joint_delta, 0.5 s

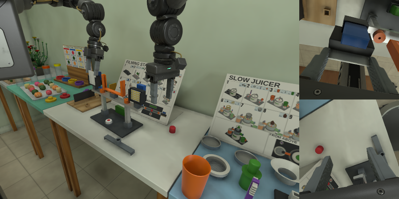R joints 109 33 -122 119 -63 4 82, 461 -243 238, 0 0 -100, -100 0 0, 61. L joints 106 32 -117 122 -66 16 8, 395 212 245, -23 -3 -97, 17 -99 -1, 66. Torso joints 847. Base. Camera 109 -587 448, 60 69 -41, 76 -64 2

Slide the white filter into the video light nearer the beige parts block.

L500500500501500500501517 B500500500
